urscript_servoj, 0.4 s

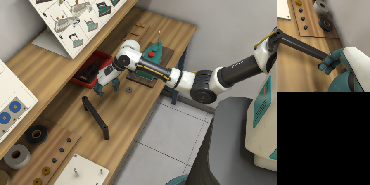R joints 27 6 79 28 -76 -38, 565 -209 124, 0 -1 -100, 79 61 0, 43, tips 15 18 124, 24 76 125, 6 75 125, -10 40 66, -21 39 59. Torso joints 457. Base. Camera 248 432 1035, 17 -59 -79, -96 -29 1
servoj([0.4660, 0.0995, 1.3822, 0.4804, -1.3335, -0.6680])
rq_move(141)
set_thumb([0.015, 0.018, 0.124])
set_index([0.024, 0.076, 0.125])
set_middle([0.006, 0.075, 0.125])
set_ring([-0.010, 0.040, 0.066])
set_little([-0.021, 0.039, 0.059])
set_torso([0.457])
set_base([0.000, 0.000, 0.0000])

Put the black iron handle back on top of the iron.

servoj([0.6372, -0.0444, 1.0690, 0.4555, -1.2774, -0.8894])
set_ring([-0.010, 0.041, 0.066])
